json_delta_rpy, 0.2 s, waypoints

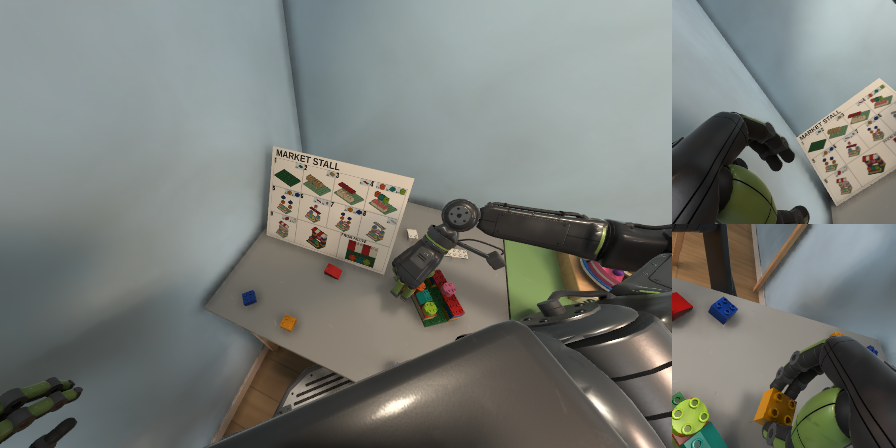R 251 -270 98, 0 1 -100, -31 95 1, 25, tips 15 26 124, 24 66 125, 6 67 125, -10 42 56, -22 42 51. L 198 302 271, 55 -54 -64, -45 46 -77, 42, tips 15 -18 124, 24 -76 126, 6 -75 125, -10 -40 66, -21 -39 59. Base. Head -19 51. Camera 91 -25 637, 60 -21 -77, -32 -95 0

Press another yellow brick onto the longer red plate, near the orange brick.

{"right": {"position": {"x": 8.6, "y": -53.0, "z": 6.6}, "rotation": {"roll": 0.0, "pitch": -0.1, "yaw": -11.0}, "grip": 0.11, "thumb": {"thumb_x": 4.3, "thumb_y": 37.9, "thumb_z": -16.1}, "index": {"index_x": -3.3, "index_y": -21.3, "index_z": -7.7}, "middle": {"middle_x": -0.5, "middle_y": -19.4, "middle_z": -8.1}, "ring": {"ring_x": -0.4, "ring_y": 0.3, "ring_z": -0.5}, "little": {"little_x": 0.4, "little_y": 0.2, "little_z": -0.5}}, "left": {"position": {"x": 0.3, "y": 0.1, "z": -0.1}, "rotation": {"roll": 0.0, "pitch": 0.5, "yaw": 0.2}, "thumb": {"thumb_x": 0.0, "thumb_y": -0.1, "thumb_z": 0.0}, "index": {"index_x": 0.5, "index_y": -0.6, "index_z": 0.0}, "middle": {"middle_x": 0.0, "middle_y": 0.2, "middle_z": 0.0}, "ring": {"ring_x": 0.0, "ring_y": 0.0, "ring_z": 0.2}, "little": {"little_x": 0.2, "little_y": -0.1, "little_z": -0.8}}, "base": {"forward": 0.6, "left": 0.4, "turn_left": 0.0}}
